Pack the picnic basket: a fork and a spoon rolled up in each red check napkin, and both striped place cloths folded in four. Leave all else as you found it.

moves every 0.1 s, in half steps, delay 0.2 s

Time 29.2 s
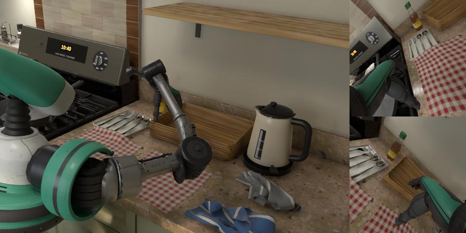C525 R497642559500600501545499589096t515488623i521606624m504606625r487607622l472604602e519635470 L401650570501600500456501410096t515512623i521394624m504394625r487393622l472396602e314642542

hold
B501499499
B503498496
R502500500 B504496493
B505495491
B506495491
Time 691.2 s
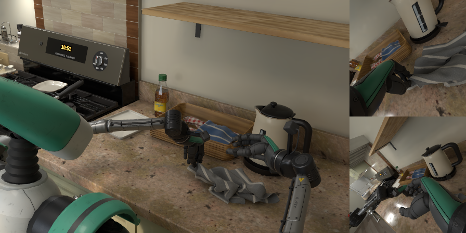C525 R548624471411526538539500592050t515514625i521579626m504579626r488580622l472581609e543638359 L526669519506600500445503416000t515454622i522442625m504445623r487447622l473445610e424634499

L498484498
L496480499502502498500
L496476499501502496500
L496472501e491484506
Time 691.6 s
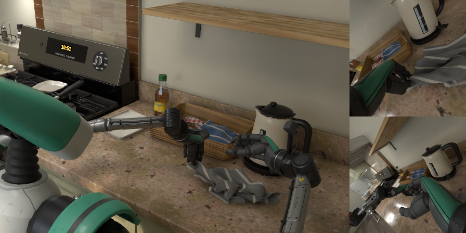C525 R548624471411526538539500592050t515514625i521579626m504579626r488580622l472581609e543638359 L526667519507600500445504416000t515454622i522442625m504445623r487447622l473445610e423633499

L496470501501500496500
L494468501
L494468501501502496500
L494468499501502496500
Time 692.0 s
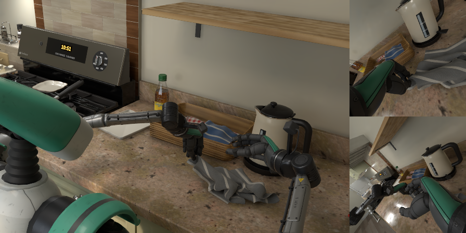C525 R548624471411526538539500592050t515514625i521579626m504579626r488580622l472581609e544638359 L525662519510600501445506417000t515454622i522442625m504445623r487447622l473445610e421630500

L494468499501502496500
L494466501501502496500
L494468501501502496500
L496468499
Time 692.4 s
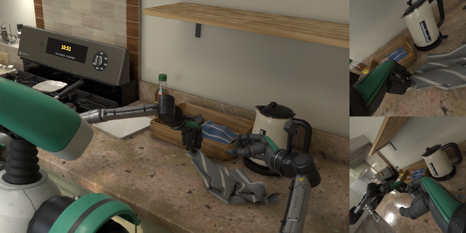C525 R548624471411526538539500592050t515514625i521579626m504579626r488580622l472581609e544638359 L524655519513599502444509418000t515454622i522442625m504445623r487447622l473445610e419628502

L496468499501500496500
L496466499501502496500
L494468501501502496500
L492466500501502496500e489482504
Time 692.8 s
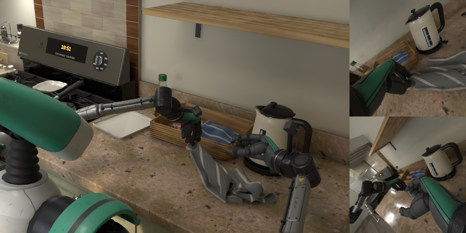C525 R548624471411526538539500592050t515514625i521579626m504579626r488580622l472581609e544638359 L523648519516599502444511418000t515454622i522442625m504445623r487447622l473445610e418626502

L490464500503500495500
L487462499503502495500
L485462499503502495500
L484460499505502493500
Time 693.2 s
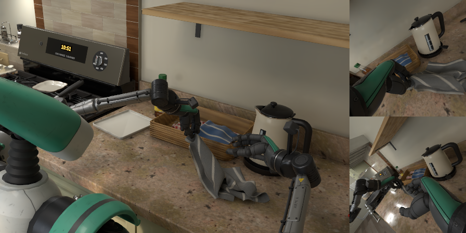C525 R548624471411526538539500592050t515514625i521579626m504579626r488580622l472581609e544638359 L522641519519598503443514419000t515454622i522442625m504445623r487447622l473445610e416623503

L483462497505502493500
L487474499
hold
hold
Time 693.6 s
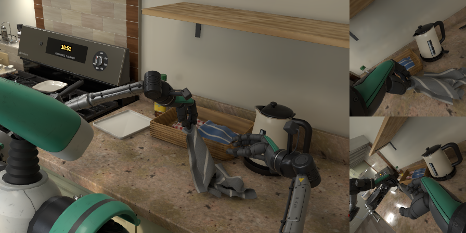C525 R548624471411526538539500592050t515514625i521579626m504579626r488580622l472581609e544638359 L519633519524597506443519420000t515454622i522442625m504445623r487447622l473445610e412621505

hold
hold
hold
hold
